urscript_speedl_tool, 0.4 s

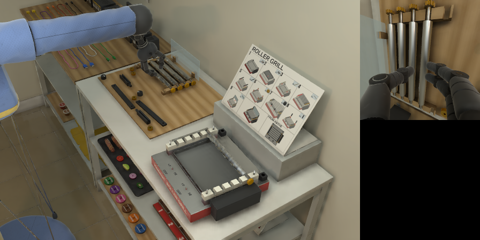R -125 1205 1918, 34 92 21, -78 40 -48, 26, tips 0 -25 176, 15 24 178, -15 24 178. Base. Camera 2160, 0 63 78, 100 0 0

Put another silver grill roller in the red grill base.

speedl(in_tool([-0.016, 0.034, 0.077, 0.00, 0.00, 0.00]), a=5)
rq_move(211)
set_thumb([0.000, 0.000, 0.000])
set_index([0.000, 0.000, 0.000])
set_middle([0.000, 0.000, 0.000])
set_base([0.000, 0.000, 0.002])
